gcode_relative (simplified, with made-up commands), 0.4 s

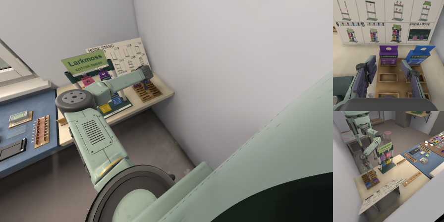R 930 -253 88, 77 0 -64, 0 -100 0, 63. Base. Camera 219 -42 591, 53 -35 -77, -56 -83 0

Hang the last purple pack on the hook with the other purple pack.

G91 G1 X22.0 Y0.4 Z-18.5 A0.0 B0.0 C-0.4 S60.0
